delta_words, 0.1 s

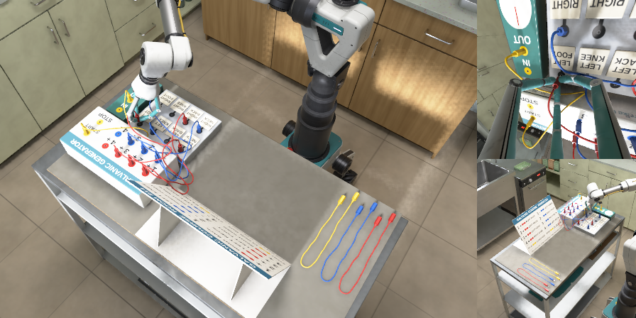R -324 1071 864, -35 93 3, 42 19 -89, 7, tips 0 -8 198, 10 6 198, -8 6 198. Base. Camera 1157, 1 84 55, 100 -1 0

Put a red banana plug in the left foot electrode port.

R right 1 down 5 tipaway 0 close 2t500514495i483490493m518488492 B500500500
